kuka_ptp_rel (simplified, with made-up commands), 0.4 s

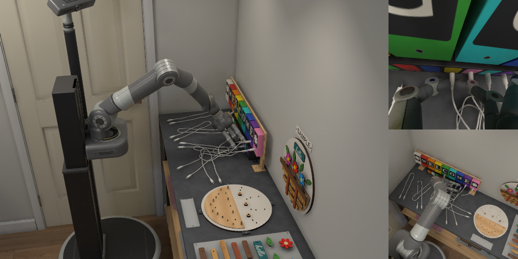R joints 15 49 37 101 92 -41 8, 763 97 893, 58 -11 -80, -1 -99 13, 7, tips 0 -18 159, 30 126 155, 0 13 162, -30 126 156. Torso joints 764. Base. Camera 215 -1890 2144, 13 85 -50, 99 -16 -1

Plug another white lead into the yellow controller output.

PTP_REL {A1 -3.33, A2 2.29, A3 -2.80, A4 6.11, A5 -23.67, A6 -13.03, A7 27.63}
GRIP(22.1)
SET_thumb({thumb_x 0.0, thumb_y -3.1, thumb_z -1.1})
SET_index({index_x 0.0, index_y -1.0, index_z 0.8})
SET_middle({middle_x 0.0, middle_y 6.7, middle_z -1.1})
SET_ring({ring_x 0.0, ring_y -1.0, ring_z 0.9})
